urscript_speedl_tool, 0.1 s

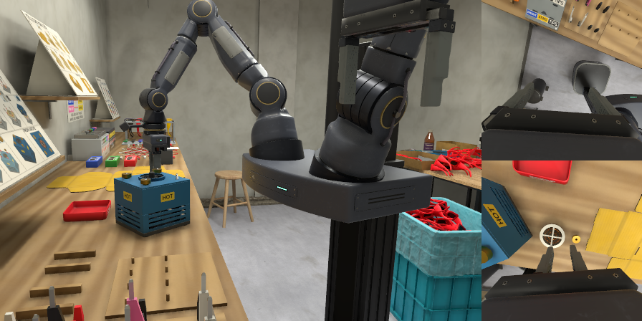R -262 233 1095, 0 100 0, -47 0 88, 32. L 171 -6 436, 0 100 0, -47 0 88, 110. Base. Camera 337, 0 17 99, 100 -2 0

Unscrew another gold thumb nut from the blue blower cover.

speedl(in_tool([0.008, -0.060, -0.079, -0.01, 0.00, 0.68]), a=5) # right
rq_move(180) # right
speedl(in_tool([0.000, 0.000, 0.000, 0.00, 0.00, 0.00]), a=5) # left
rq_move(0) # left
set_base([0.000, 0.000, 0.00])
